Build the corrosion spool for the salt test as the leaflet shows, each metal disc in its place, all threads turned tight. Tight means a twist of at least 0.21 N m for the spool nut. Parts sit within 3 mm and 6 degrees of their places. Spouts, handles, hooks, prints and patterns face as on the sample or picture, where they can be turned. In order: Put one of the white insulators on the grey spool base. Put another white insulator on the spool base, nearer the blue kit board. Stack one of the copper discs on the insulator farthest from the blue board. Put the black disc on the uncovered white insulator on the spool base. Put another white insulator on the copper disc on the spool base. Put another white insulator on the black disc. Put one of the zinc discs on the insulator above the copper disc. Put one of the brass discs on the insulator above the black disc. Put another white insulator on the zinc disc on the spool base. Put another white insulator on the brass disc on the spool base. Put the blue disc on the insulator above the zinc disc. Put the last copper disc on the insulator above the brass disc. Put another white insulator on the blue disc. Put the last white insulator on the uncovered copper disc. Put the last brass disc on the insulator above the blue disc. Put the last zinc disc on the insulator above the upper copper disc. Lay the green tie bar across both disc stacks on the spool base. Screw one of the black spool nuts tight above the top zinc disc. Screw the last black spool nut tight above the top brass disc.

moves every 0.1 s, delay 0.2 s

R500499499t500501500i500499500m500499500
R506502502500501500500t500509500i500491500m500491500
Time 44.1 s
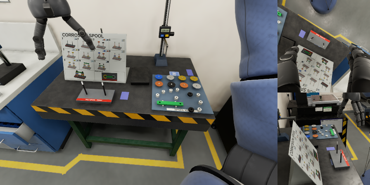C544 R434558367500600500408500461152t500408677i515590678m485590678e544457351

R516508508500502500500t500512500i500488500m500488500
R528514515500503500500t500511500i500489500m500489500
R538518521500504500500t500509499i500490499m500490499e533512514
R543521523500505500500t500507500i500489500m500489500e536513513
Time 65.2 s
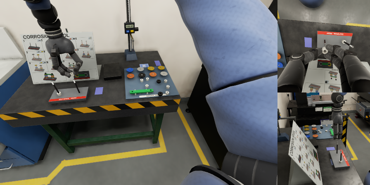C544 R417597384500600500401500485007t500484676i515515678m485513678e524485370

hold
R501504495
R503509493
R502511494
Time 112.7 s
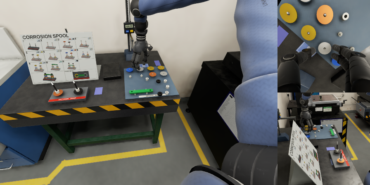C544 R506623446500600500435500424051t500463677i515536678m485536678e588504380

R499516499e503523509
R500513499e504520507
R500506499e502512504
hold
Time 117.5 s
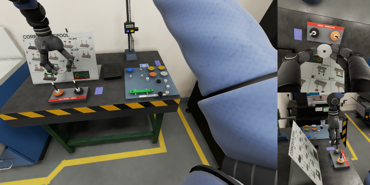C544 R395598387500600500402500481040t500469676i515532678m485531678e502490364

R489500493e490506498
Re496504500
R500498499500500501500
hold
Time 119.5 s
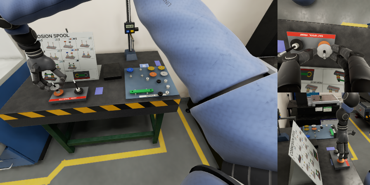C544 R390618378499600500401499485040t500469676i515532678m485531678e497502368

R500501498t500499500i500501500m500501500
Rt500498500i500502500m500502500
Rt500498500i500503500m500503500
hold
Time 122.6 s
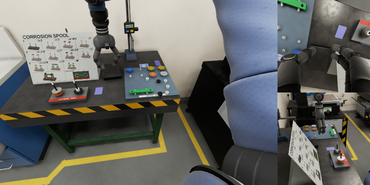C544 R463604416499600500406499466050t500463677i515536678m485536678e563488377

R549510524501496500500e533509501
R550510524501497500500e532509500
R549510524501497499500e530509499
R549510524500496499500e532518503
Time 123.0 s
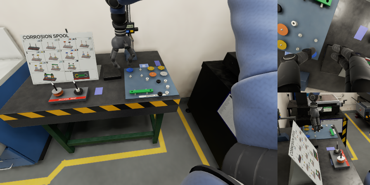C544 R484609427499600500408499461050t500463677i515536678m485536678e578491377

R548510524500496499500e534525505
R550511525500496500500e532521502
R550511524501496499500
R548512523501497499500
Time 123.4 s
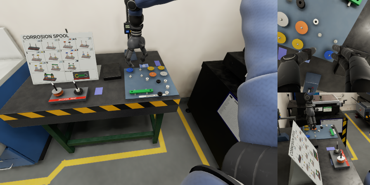C544 R504615438499600499411498455050t500463677i515536678m485536678e592498377

R544514521501497499500
R534516517500497500500
R523515511e513523505
R511509505501499499500e508519505
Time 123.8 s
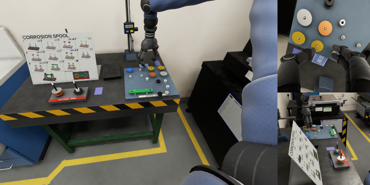C544 R522621447499600499413499451050t500463677i515536678m485536678e601504376

hold
hold
hold
hold
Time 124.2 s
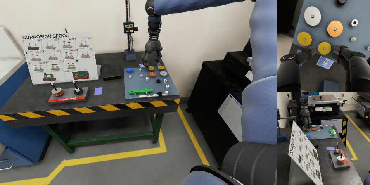C545 R525624449499600500413499450050t500463677i515536678m485536678e604508377

hold
R500507499
R499514499
R500515499
R499511499
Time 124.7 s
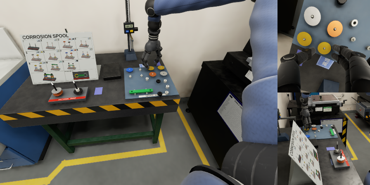C544 R525627449500600500413500450050t500463677i515536678m485536678e604509378

R499506498
hold
hold
Rt500504500i500496500m500496500
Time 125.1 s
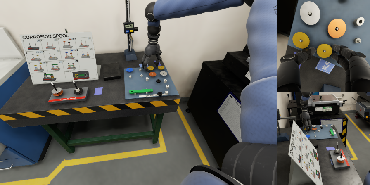C544 R525630449500600500413500450050t500463677i515536678m485536678e604511379

Rt500505500i500495500m500495500
hold
Rt500506500i500495500m500495500
Rt500506500i500501500m500499500
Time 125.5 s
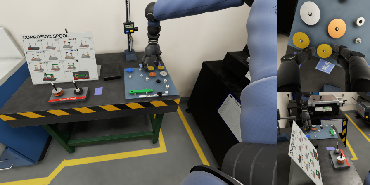C544 R525630449500600500413500450046t500464677i515533678m485533678e604511379

Rt500506500m500501500
Rt500503499i500498500m500498500
Rt500506498i500494499m500494499
Rt500509497i500490498m500491498
Rt500510497m500491498
Ri500491498
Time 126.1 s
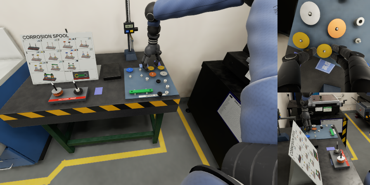C544 R525630449500600500413500450042t500467677i515532678m485532678e604511379

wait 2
R500491499m500491498
R497482498500501500500
R484474491500502500500e492489499
R471473482500503500500e484487501
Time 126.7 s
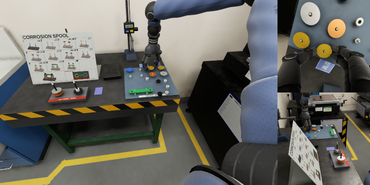C545 R525627449499600500413499451041t500467676i515531678m485531678e604510378

R459477477500504500500e479488503
R454482474500504500500
R452485473500504500500
R452485473500504500500
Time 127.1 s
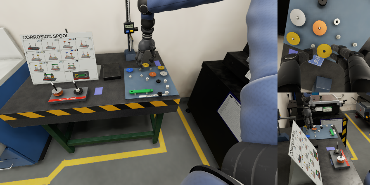C544 R510618441499600500411499455041t500467676i515531678m485531678e597504378

R452484474500505500500e470492505
R452484473499505500500e468491504
R451484473499504500500e468493504
R452485473500504501500e468495504
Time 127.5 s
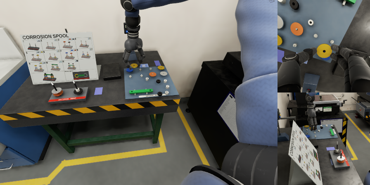C544 R488612428500600500407500462041t500467676i515531678m485531678e585500380

R452485473500504501500e467494503
R452484473500505501500e463486498
R452484473500505500500e460480494
R452484473500504500500e460484495
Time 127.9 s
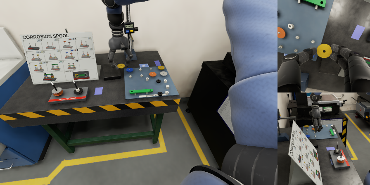C544 R470607419499600500405499467041t500467676i515531678m485531678e571495380

R452485473499504500500e462492498
R453485474499504501500e463496498
R452485473500505501500e463496497
R452485473500505501500e461494494
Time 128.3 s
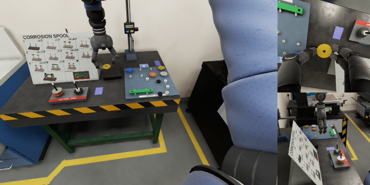C544 R451601408500600500404500473041t500467676i515531678m485531678e554489378

R451487472500504500500e456485487
R452491473500504500500e455487486
R453497474500504500500e458498492
R457505476500504501500e463509498
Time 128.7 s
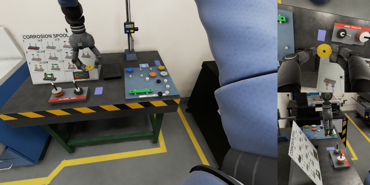C544 R431596396500600500402500480041t500467676i515531678m485531678e536484372

R467508481500503501500e471510500
R478506486500502501500e480508500
R489502492
hold
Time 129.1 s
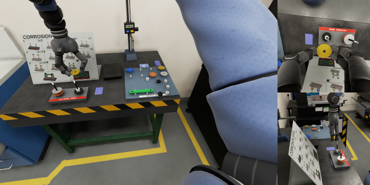C544 R416599388499600500401499485041t500467676i515531678m485531678e524486371

hold
hold
R500501490
R501503482
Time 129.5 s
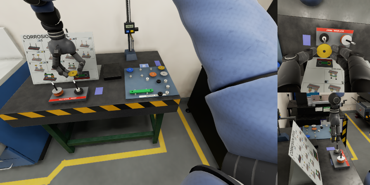C544 R416599388499600500401499485041t500467676i515531678m485531678e523486371

R502506483
R501507489
R500509494
R499508498
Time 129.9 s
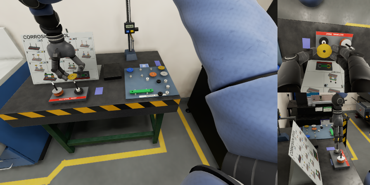C544 R417602383499600500401499485041t500467676i515531678m485531678e524488372

R500508499
R500508499
R500514499
R499521499e494512505
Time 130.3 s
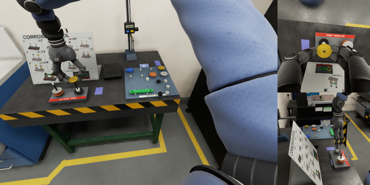C544 R417606382499600500401499485041t500467676i515531678m485531678e524490373

R500528498
R500528498
R500523499
R500514499t500507499i500494499m500494499
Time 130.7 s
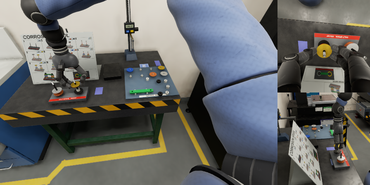C544 R417617382499600500401499485041t500467676i515531678m485531678e522496376

R500505498t500502500i500498500m500498500
Rt500499500i500501500m500501500
R499499499t500498500i500502500m500502500
Rt500498500i500503500m500503500
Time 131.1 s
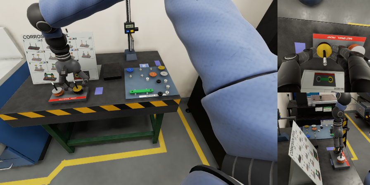C544 R417621382499600500401499485043t500466677i515532678m485532678e522498377

hold
hold
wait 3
R500482499t500509500i500491500m500491500
R500465499t500502500i500499500m500498500e502481491
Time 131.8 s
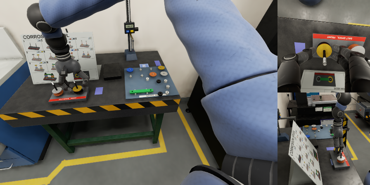C544 R417621382499600500401499485048t500464677i515535678m485534678e522498377

R500450499t500505499i500496499m500496499e503472486
R502446499t500506500i500494500m500494500e505472485
R516454504t500505500i500495500m500495500
R533470511t500505500i500496500m500495500
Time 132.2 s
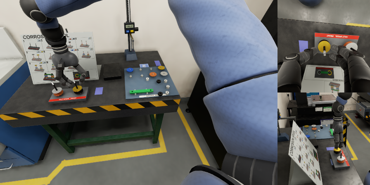C544 R417606382499600500401499485039t500469677i515531678m485530678e525488372

R546488516t500501500m500499500
R552500518500500499500t500504499i500497499m500497499e544499507
R554508517t500502500i500497500m500497500e545502507
R553511516t500503499i500498499m500498499e545506507
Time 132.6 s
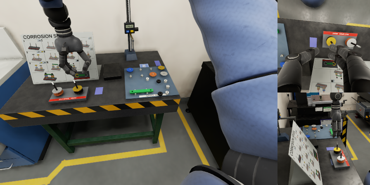C544 R432596388498600500401498485029t500474677i515526678m485525678e542484373

R553513516t500506498i500496499m500495499e546509506
R553513517t500501500i500499500m500499500e545509505
R552513517t500503500i500498500m500497500e544510504
R553513517t500497501i500500501m500501501e544511502
